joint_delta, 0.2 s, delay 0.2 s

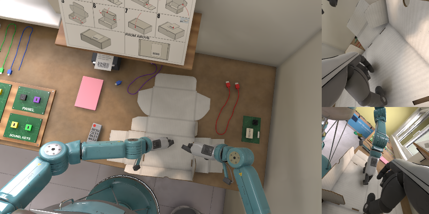R joints 20 75 -27 104 -65 61 108, 385 -326 158, 2 13 -99, 21 97 14, 27, tips 16 18 107, 16 77 107, 6 44 75. L joints 55 -8 -92 65 31 -42 11, 418 -179 4, 21 7 -98, -29 96 0, 27, tips 16 -18 106, 16 -76 107, 6 -44 72. Torso joints 314. Base. Camera 292 -204 1286, 22 3 -98, 14 -99 0

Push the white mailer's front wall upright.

R500500500500500500500501t500499500i500500500m500500500 L501500501502500497502501t500500500i500500500m500500502 B500500500
